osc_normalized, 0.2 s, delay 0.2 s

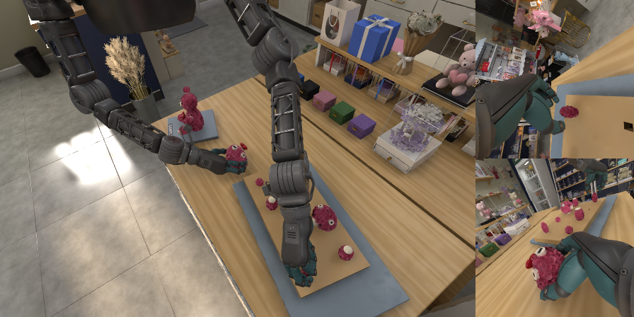R 364 211 37, -45 68 -58, 83 55 1, 75, tips 16 2 124, 24 91 125, 6 93 125, -10 43 55. L 768 342 97, 28 45 -85, -85 52 0, 40, tips 15 -20 124, 24 -74 125, 6 -75 125, -10 -40 66. Base. Camera 929 211 729, -63 1 -78, 13 99 -9

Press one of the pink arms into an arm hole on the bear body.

[0.000, 0.000, 0.000, 0.000, 0.000, 0.000, -0.26, 0.000, 0.000, 0.000, 0.000, 0.000, 0.000, 0.000, 0.000, 0.000, 0.000, 0.000, 0.000, 0.000, 0.001, -0.038, 0.000, 0.000, 0.000, 0.16, 0.000, 0.000, 0.000, 0.000, 0.000, 0.000, 0.000, 0.000, 0.000, 0.000, 0.000, 0.000, 0.000, 0.000, 0.000]
